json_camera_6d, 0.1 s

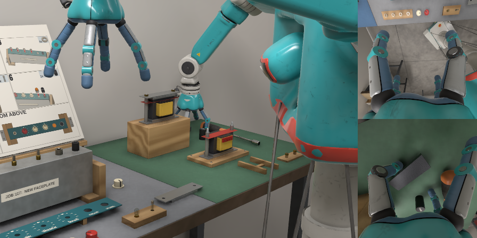R 37 36 1688, -1 95 32, 97 8 -23, 77, tips 0 -46 123, 96 0 109, 0 45 123, -95 0 109. L -124 -71 786, -3 97 25, 4 -25 97, 126, tips 0 73 123, 73 0 123, 0 -73 123, -73 0 123. Base. Camera 1324, 3 -97 -25
{"right": {"position": [0.037, 0.036, 1.688], "rotation": [0.248, -0.305, 0.919, 0.969, 0.083, -0.233], "gripper": 0.077, "thumb": [0.000, -0.046, 0.123], "index": [0.096, 0.000, 0.109], "middle": [0.000, 0.045, 0.123], "ring": [-0.095, 0.000, 0.109]}, "left": {"position": [-0.124, -0.071, 0.786], "rotation": [-0.999, -0.040, 0.026, 0.036, -0.252, 0.967], "gripper": 0.126, "thumb": [0.000, 0.073, 0.123], "index": [0.073, 0.000, 0.123], "middle": [0.000, -0.073, 0.123], "ring": [-0.073, 0.000, 0.123]}, "base": [0.000, 0.000, 0.000]}

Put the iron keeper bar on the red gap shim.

{"right": {"position": [0.037, 0.037, 1.688], "rotation": [0.248, -0.292, 0.924, 0.969, 0.090, -0.232], "gripper": 0.069, "thumb": [0.000, -0.041, 0.123], "index": [0.094, 0.000, 0.109], "middle": [0.000, 0.036, 0.122], "ring": [-0.097, 0.000, 0.109]}, "left": {"position": [-0.124, -0.071, 0.786], "rotation": [-0.999, -0.041, 0.026, 0.035, -0.251, 0.967], "gripper": 0.126, "thumb": [0.000, 0.073, 0.123], "index": [0.073, 0.000, 0.123], "middle": [0.000, -0.073, 0.123], "ring": [-0.073, 0.000, 0.123]}, "base": [0.000, 0.000, 0.000]}
